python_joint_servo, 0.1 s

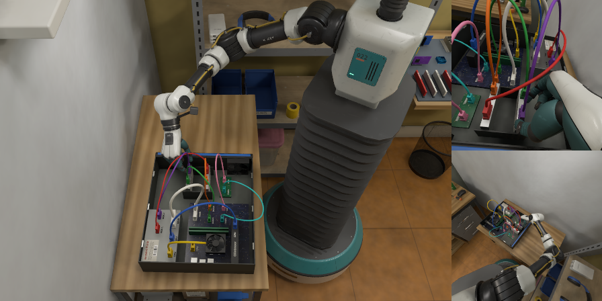R joints -4 58 90 92 -56 -18, 404 -421 115, -10 41 -91, 97 26 1, 19, tips 15 23 124, 15 71 125, 7 44 73, -10 41 64, -22 40 58. Torso joints 445. Base. Camera 978 82 1215, -51 -31 -81, -52 86 0
arm.servo_j([-0.073, 1.007, 1.575, 1.614, -0.982, -0.322])
arm.gripper.move(0.019)
arm.move_thumb(0.015, 0.023, 0.124)
arm.move_index(0.015, 0.071, 0.125)
arm.move_middle(0.007, 0.044, 0.073)
arm.move_ring(-0.010, 0.041, 0.064)
arm.move_little(-0.022, 0.040, 0.058)
torso.move(0.445)
base.move(0.000, 0.000, 0.000)

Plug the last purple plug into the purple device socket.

arm.servo_j([-0.043, 1.059, 1.532, 1.684, -1.009, -0.353])
arm.move_index(0.015, 0.070, 0.125)
arm.move_middle(0.007, 0.044, 0.074)
arm.move_ring(-0.010, 0.040, 0.065)
arm.move_little(-0.021, 0.040, 0.058)
